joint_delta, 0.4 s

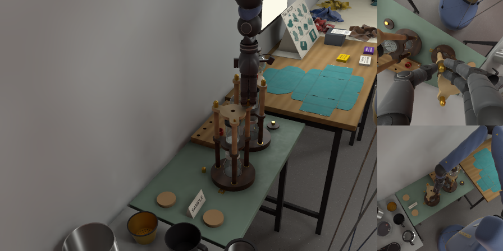R joints 105 24 -122 124 -59 -1 72, 571 -50 292, -2 4 -100, -40 91 5, 12, tips 0 -17 177, 15 17 178, -15 17 178. Torso joints 932. Base. Camera 163 998 946, 44 -70 -56, -87 -50 -7

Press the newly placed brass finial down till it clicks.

R500500500500500500500488t500502499i500499499m500492500 B500500500
